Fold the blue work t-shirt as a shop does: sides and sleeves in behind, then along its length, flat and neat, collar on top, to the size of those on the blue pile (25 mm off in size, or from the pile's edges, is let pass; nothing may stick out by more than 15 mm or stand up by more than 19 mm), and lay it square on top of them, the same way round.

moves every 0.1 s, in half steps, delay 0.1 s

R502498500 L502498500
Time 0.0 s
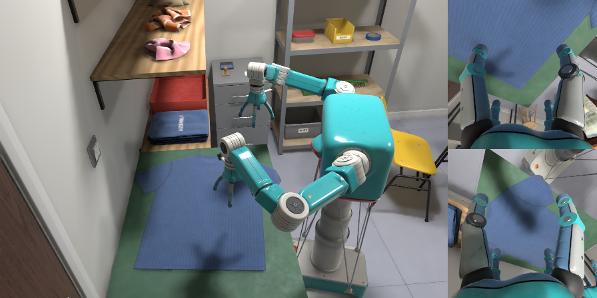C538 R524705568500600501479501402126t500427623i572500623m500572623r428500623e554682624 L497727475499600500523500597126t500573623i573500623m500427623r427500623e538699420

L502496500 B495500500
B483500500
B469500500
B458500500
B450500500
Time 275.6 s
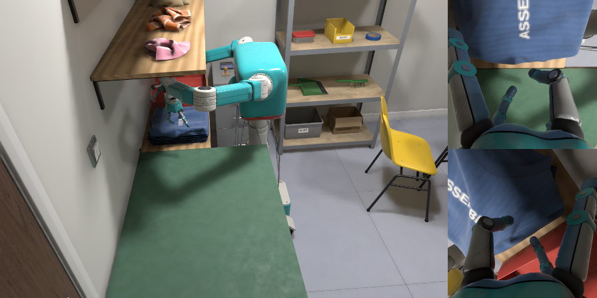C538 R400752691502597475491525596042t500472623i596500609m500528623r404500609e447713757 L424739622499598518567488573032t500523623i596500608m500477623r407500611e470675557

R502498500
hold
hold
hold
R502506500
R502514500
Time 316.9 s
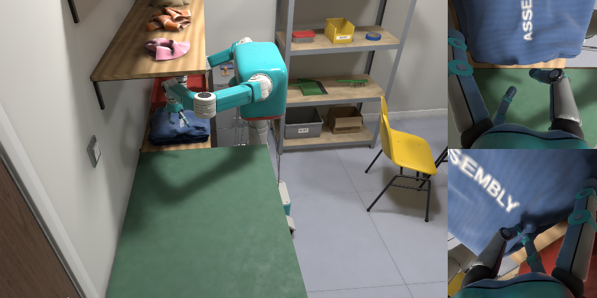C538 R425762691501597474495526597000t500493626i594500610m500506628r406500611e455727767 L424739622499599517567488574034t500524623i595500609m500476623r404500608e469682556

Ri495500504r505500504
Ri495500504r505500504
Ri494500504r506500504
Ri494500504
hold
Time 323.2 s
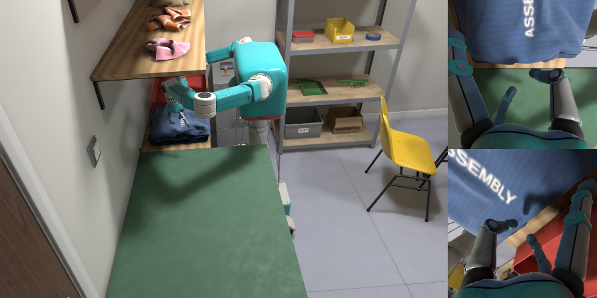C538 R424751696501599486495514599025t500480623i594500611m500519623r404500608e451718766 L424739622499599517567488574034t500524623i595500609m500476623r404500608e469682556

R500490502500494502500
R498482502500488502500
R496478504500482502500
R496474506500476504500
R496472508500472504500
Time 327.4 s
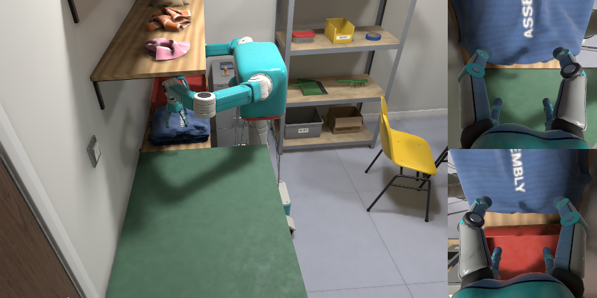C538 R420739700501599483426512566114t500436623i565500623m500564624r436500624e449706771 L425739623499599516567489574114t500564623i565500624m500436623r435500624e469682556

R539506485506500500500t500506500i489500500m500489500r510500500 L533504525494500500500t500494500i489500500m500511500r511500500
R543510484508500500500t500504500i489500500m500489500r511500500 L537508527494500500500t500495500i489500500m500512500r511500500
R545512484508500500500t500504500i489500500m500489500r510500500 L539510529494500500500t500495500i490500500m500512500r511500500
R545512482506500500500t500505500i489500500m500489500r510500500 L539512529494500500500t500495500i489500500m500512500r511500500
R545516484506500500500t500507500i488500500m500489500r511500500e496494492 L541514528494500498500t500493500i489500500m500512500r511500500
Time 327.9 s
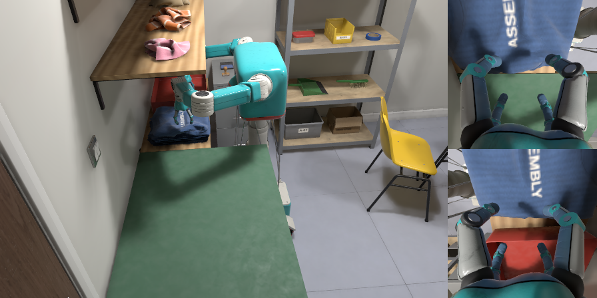C538 R431742695500599489426507566089t500446623i549500623m500549623r450500624e449708768 L434742630499599511567493574087t500554623i550500624m500453623r451500624e467682559

R543518484506500500500t500509500i490500500m500490500r511500500e494484490 L541516524492500498500t500492500i489500500m500505500r510500500
R541518484506500500500t500509500i495500500m500495500r505500500e495492486 L539518522492500500500t500491500i495500500m500505500r505500500
R541520484508500500500t500509500i496500500m500496500r505500500 L539520522494500500500t500491500i495500500r504500500
R539524485508500500500t500503500r502500500 L537520519494500500500t500500499i497500499r503500499
R533524487506500500500t500506499i487500497m500487497r514500497 L535522515494502500500t500494499i486500497m500513497r514500497
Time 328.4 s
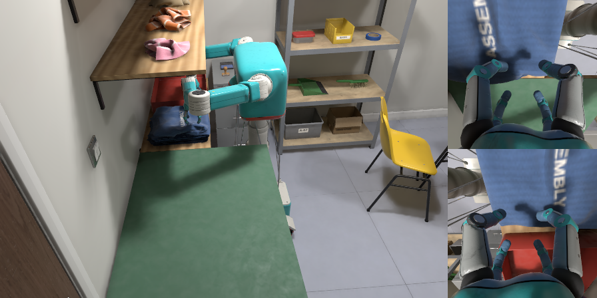C538 R442749691500600496426503567066t500458623i538500623m500538624r461500624e447707764 L445748636500600504567497574066t500542623i538500624m500462623r462500624e463683564

R528524489504500500500t500503500i499500500m500499500r502500500 L532522513494500500500t500496500i499500500m500501500r501500500
R522522491504500500500t500507499i492500498m500492498r509500498 L524518511496500500500
R516516493504500500500t500502500i505500501m500505501r495500501 L518514507t500498500
L512506502498500500500
R504498498 Lt500499500i501500500
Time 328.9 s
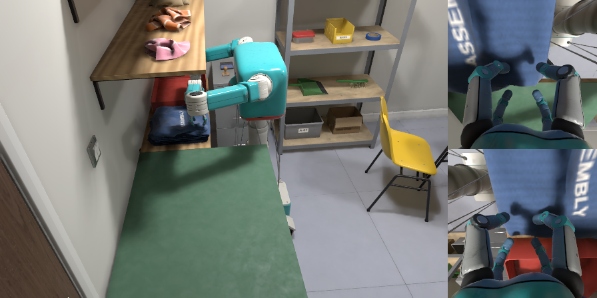C538 R448755689500600500426500567055t500464623i533500622m500533623r467500623e447711760 L451754639500600500567500574060t500538623i536500623m500464623r464500623e460686568

R502496500
hold
hold
hold
R500506502500498500500 L500506506
R498516504 L500516510
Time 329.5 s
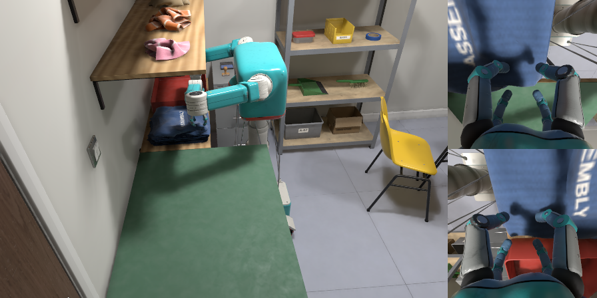C538 R448755689500600500426500567059t500464623i536500623m500536623r463500623e447711760 L452754639500600500567500574059t500537623i536500623m500464623r464500623e460686568

R498520502 L500520508
R500520500 L502520504500500500500
R502522498 L502522502
R502520498 L502520500
R502512498 L502510502
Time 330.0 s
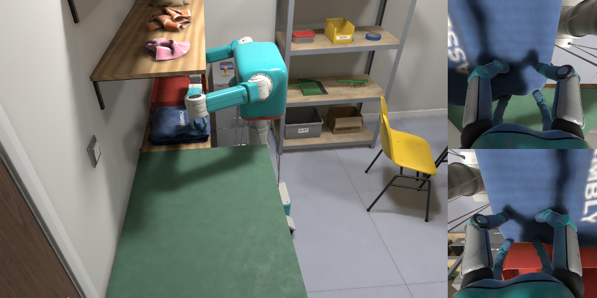C538 R447762689500600499425501566059t500464623i536500623m500536623r463500623e448714761 L451761640500600501567499574059t500537623i536500623m500464623r464500623e459690569

L502502502
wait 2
Rm500501500
R502500500 L502498500
L502500500i501500500
L502500500r499500500
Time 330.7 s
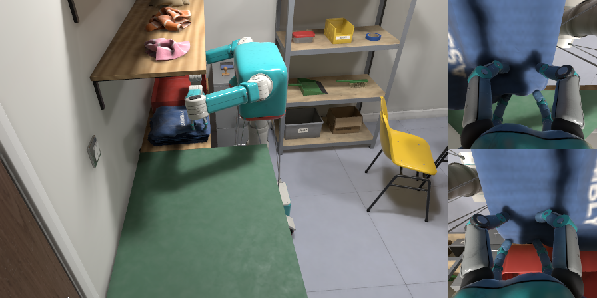C538 R447763689500600499425501566059t500464623i536500623m500537623r463500623e449715761 L451762640500600501567499574059t500537623i536500623m500464623r464500623e459692569

R502498498 L502500502
R502500498i501500500 L502500500
L502500500
hold
R500498500
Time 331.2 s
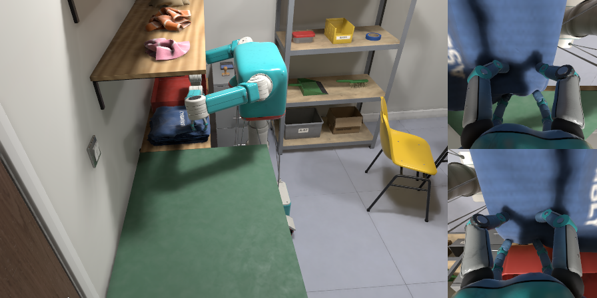C538 R447764689500600499425501566060t500464623i536500623m500537623r463500623e449716761 L451763640500600501567499574059t500537623i537500623m500464623r463500623e459692569

hold
Lm500499499r499500499
Ri501500500 Li500500499
hold
Lm500499500r499500500
R502500500 L502500500
R502502500502500502500 L502504500i500500501m500500501r499500501
R502502502502502502500 L502504498
R502502502 L500502498498498500500
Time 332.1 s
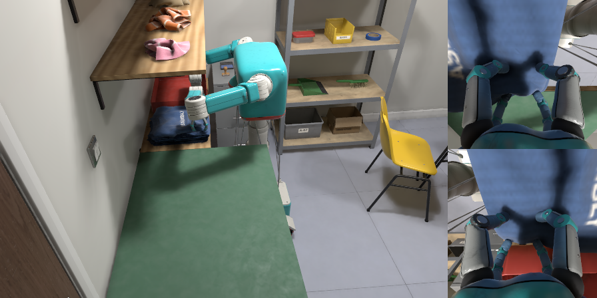C538 R447765689500600500425500567059t500464623i537500623m500537623r463500623e449716761 L451764640500600501567500574060t500537623i537500623m500463623r463500623e459693570

hold
Lr501500500
hold
Rt500499501i501500501
hold
L502500500
L502502498
R502502500m500501500 Lr501500500
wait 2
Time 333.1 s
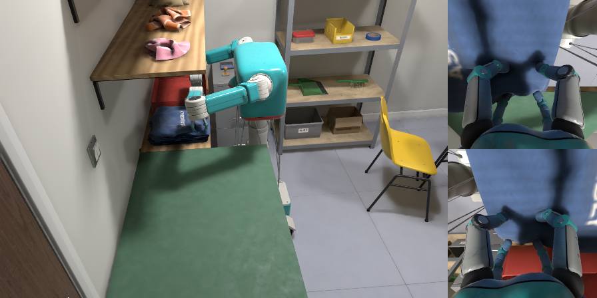C538 R447765689499600500426499567060t500463624i537500623m500537623r463500623e449716761 L451764640500600500566500575060t500537623i537500623m500463623r463500623e459693570

Rt500499500 L500502500498500498500
hold
R500500500 Lr501500501
Rm500501501 Li501500501
Rt500500499i500500499
Rr499500499 Lr501500500
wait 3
R502492502i500500501r500500501 L502494498i501500500
R502484504 L502484496r500500499
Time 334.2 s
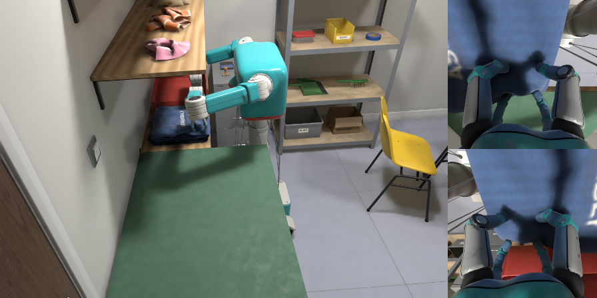C538 R447765689499600500426500567060t500463623i537500622m500537623r463500622e449716761 L451764640500600500566500575060t500537623i537500623m500463623r464500624e459693570

R500476504t500499501m500501500 L500476496
R498468502502500498500t500500501 L498468494500502500500
R490464500m500500499 L490464492i499500500r499500500
R482464499m500499500 L482468491
R472472499 L472476491
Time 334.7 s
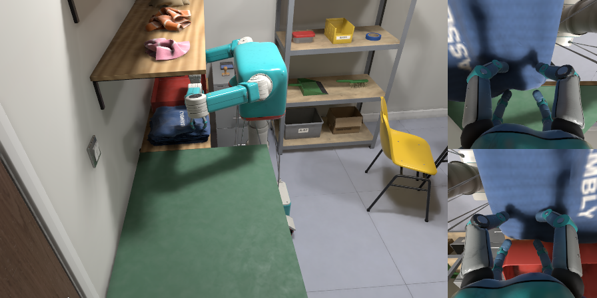C538 R446759690500600501426500567061t500463623i537500623m500537623r463500623e448713761 L450758638500600500567500574060t500537623i538500623m500463623r464500623e460689568

R466484499 L466484491
R464490497 L466490491
R466494497 L466496491
R464496497 L464498491
R462496497 L464498493
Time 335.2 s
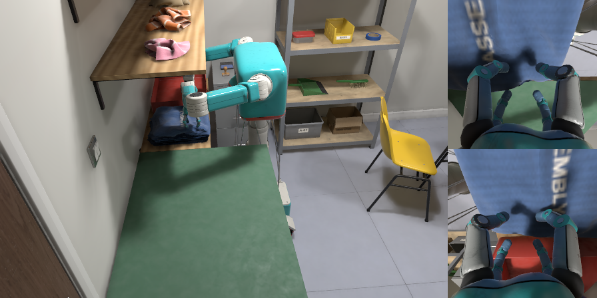C538 R437755689500600501426500567060t500463623i537500623m500537623r463500623e447709759 L441755636500600500567500574060t500537623i537500623m500463623r463500623e460687567

R464496495 L466498493
R468498495 L468498495
R474496497 L474498497
R480496499 L482498497
R490496500 L492498498
